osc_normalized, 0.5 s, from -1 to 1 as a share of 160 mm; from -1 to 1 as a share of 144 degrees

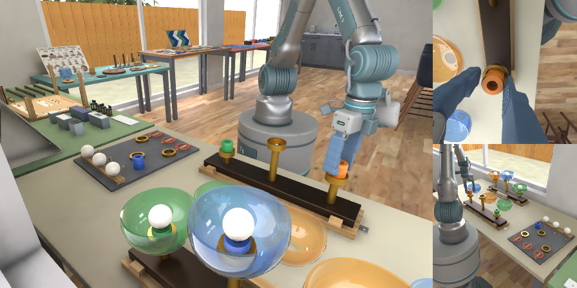R 184 464 154, 0 1 -100, -100 -9 0, 46. Base. Camera 737 805 484, -43 -79 -44, -88 47 1

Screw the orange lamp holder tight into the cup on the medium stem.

[0.079, -0.096, 0.005, -0.001, -0.002, 0.395, -0.03, 0.000, 0.000, 0.000]
